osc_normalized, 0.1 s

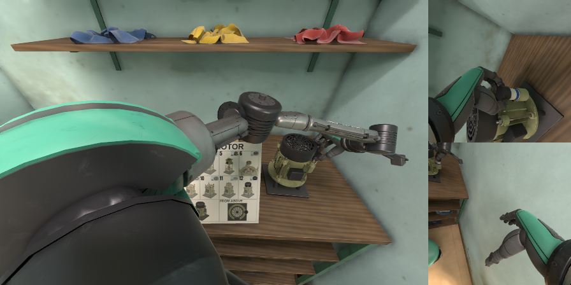R 256 -378 481, 1 0 -100, 99 14 1, 96, tips 15 -12 123, 21 106 124, 4 106 125, -13 107 122, -28 104 102. L 615 218 173, -20 38 -91, -81 -58 -6, 28, tips 15 -25 124, 25 -68 126, 5 -66 124, -11 -43 55, -23 -42 51. Base. Head 57 39. Camera 47 70 586, 42 65 -63, 84 -55 0

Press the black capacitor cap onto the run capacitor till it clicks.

[0.000, 0.000, 0.000, 0.000, 0.000, 0.000, -1.00, 0.000, 0.000, 0.000, 0.000, 0.000, 0.000, 0.000, 0.000, 0.000, 0.000, 0.000, 0.000, 0.000, 0.000, 0.000, 0.001, -0.002, -0.014, 0.000, 0.000, 0.000, 0.74, 0.000, 0.000, 0.000, 0.000, 0.000, 0.000, 0.000, 0.000, 0.000, 0.000, 0.000, 0.000, 0.000, 0.000, 0.000, 0.000, 0.000, 0.000, 0.000, 0.000]
